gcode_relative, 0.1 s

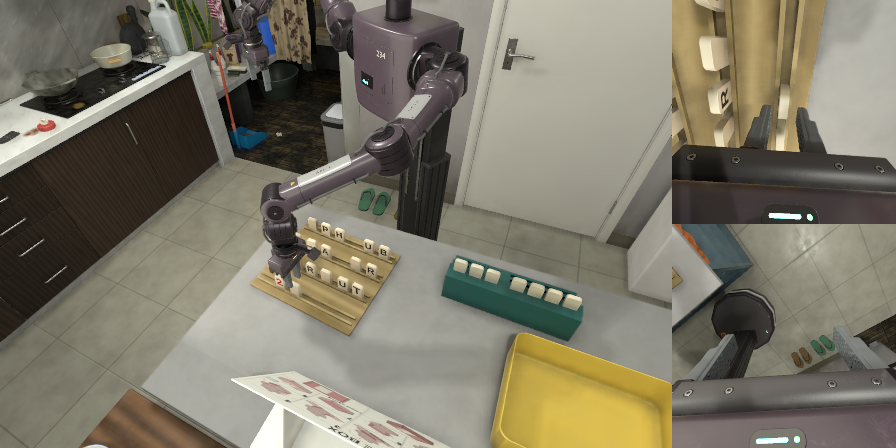R 354 -371 389, 0 0 -100, 0 -100 0, 110. L 600 228 83, 0 0 -100, 91 42 0, 28. Base. Camera 826 894 943, -36 -63 -69, -83 55 -6

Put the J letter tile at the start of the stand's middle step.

T2 G91 G1 X0.1 Y-0.1 Z-2.9 A0.0 B0.0 C-0.2 S27.8
